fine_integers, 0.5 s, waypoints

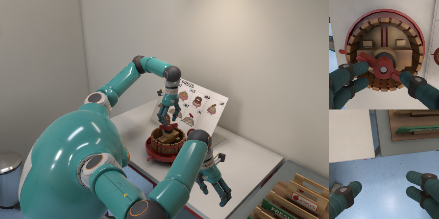R 432 -320 177, 31 -6 -95, 45 -87 20, 59, tips 0 -39 145, 12 37 146, -12 38 146. L 399 149 194, -2 0 -100, 89 46 -2, 41, tips 0 30 145, 12 -29 147, -12 -29 146. Base. Camera 81 -932 882, 23 84 -49, 97 -24 4
43235,-32029,17738,28771,7387,4287,5945,0,-3898,14524,1152,3749,14644,-1151,3766,14648,39935,14935,19450,-16192,-26699,181,4126,0,2964,14520,1152,-2874,14682,-1151,-2871,14639,0,0,0

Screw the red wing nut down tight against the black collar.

43234,-32023,17796,28771,7380,4302,5995,0,-3920,14526,1152,3784,14647,-1152,3849,14651,39792,15139,19484,696,-31383,171,4094,0,2935,14514,1152,-2945,14676,-1152,-2934,14633,-31,44,0
